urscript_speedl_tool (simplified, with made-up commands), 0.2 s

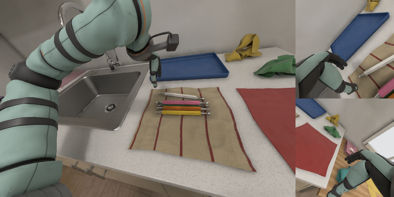R 401 72 -52, 0 100 0, 50 0 87, 81, tips 13 -10 103, 18 89 104, 3 90 105. L -5 169 302, 0 100 0, -23 0 -97, 50, tips 13 -8 104, 18 -70 105, 4 -70 105. Base. Head 32 20. Camera 1157, -13 63 77, 98 21 0

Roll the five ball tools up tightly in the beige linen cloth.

right: speedl(in_tool([0.000, 0.000, 0.000, 0.00, 0.00, 0.00]), a=5)
right: rq_move(0)
right: set_thumb([0.000, 0.000, 0.000])
right: set_index([0.000, 0.000, 0.000])
right: set_middle([0.000, 0.000, 0.000])
left: speedl(in_tool([0.091, -0.041, 0.001, -0.01, -0.02, 0.19]), a=5)
left: rq_move(96)
left: set_thumb([0.000, 0.000, 0.000])
left: set_index([0.000, 0.000, 0.000])
left: set_middle([0.000, 0.000, 0.000])
set_base([-0.027, -0.026, 0.18])
set_head([0.00, 0.00])
